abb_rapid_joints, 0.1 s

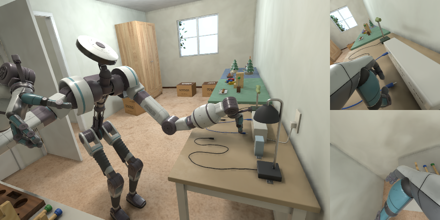R joints 26 72 48 136 -110 96 -48, 552 -472 428, 75 46 -48, 27 -87 -41, 119, tips 21 -14 152, 30 130 154, 6 130 155. L joints 74 5 7 75 -41 -107 84, 864 455 27, 18 5 -98, 27 -96 0, 13, tips 24 -35 133, 26 -82 135, 9 -55 93. Torso joints 383. Base. Camera 1152 -624 609, -61 71 -35, 78 62 -11
T_ROB_R: MoveAbsJ [26.1,71.9,48.4,136.5,-110.5,96.3,-48.1], vmax, fine, tool0;
T_ROB_R: g_MoveTo 119.0;
T_ROB_R: Set_thumb [21.3,-13.6,151.9];
T_ROB_R: Set_index [29.9,129.6,153.6];
T_ROB_R: Set_middle [5.7,130.2,154.5];
T_ROB_L: MoveAbsJ [74.3,5.3,7.3,75.0,-41.4,-107.3,83.6], vmax, fine, tool0;
T_ROB_L: g_MoveTo 13.4;
T_ROB_L: Set_thumb [24.3,-34.7,133.1];
T_ROB_L: Set_index [25.7,-82.2,135.0];
T_ROB_L: Set_middle [8.9,-54.7,92.5];
Set_torso [382.8];
Set_base [0.0,0.0,0.0];

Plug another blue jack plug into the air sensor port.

T_ROB_R: MoveAbsJ [26.1,71.8,48.5,136.5,-110.4,96.3,-48.2], vmax, fine, tool0;
T_ROB_L: MoveAbsJ [74.6,5.2,7.5,72.2,-41.4,-106.1,84.5], vmax, fine, tool0;
T_ROB_L: g_MoveTo 13.6;
T_ROB_L: Set_thumb [23.7,-33.9,132.7];
T_ROB_L: Set_index [25.5,-82.0,135.0];
T_ROB_L: Set_middle [8.9,-54.8,92.6];
Set_base [0.1,0.0,0.0];
